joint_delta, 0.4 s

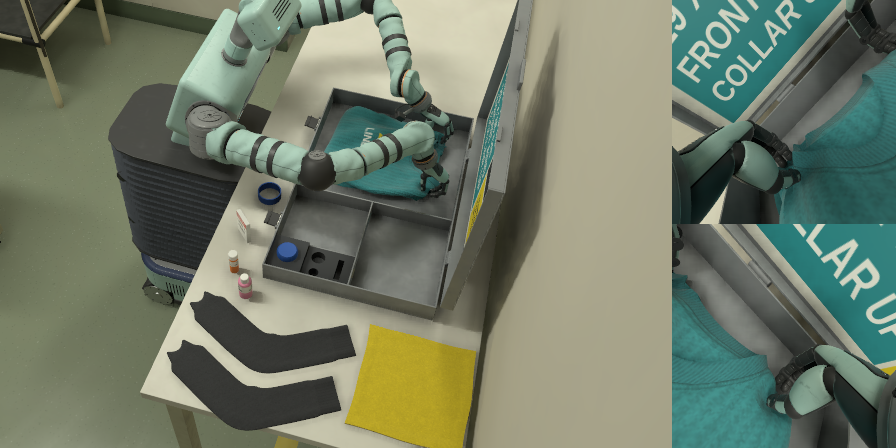R joints 113 44 -86 73 -123 82 -147, 689 -86 28, -21 0 -98, 98 0 -21, 13, tips 13 27 104, 18 52 105, 4 52 105. L joints 118 55 -99 97 74 -68 104, 680 111 28, 14 -1 -99, -99 -1 -14, 13, tips 13 -28 104, 18 -53 106, 3 -53 105. Torso joints 95. Base. Camera 685 -1351 1426, -11 61 -79, 96 26 6

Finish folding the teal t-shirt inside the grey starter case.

R499499500496497494501512t500494500i500506500m500506500 L503489504458567508439519t500514500i500496500m500495500
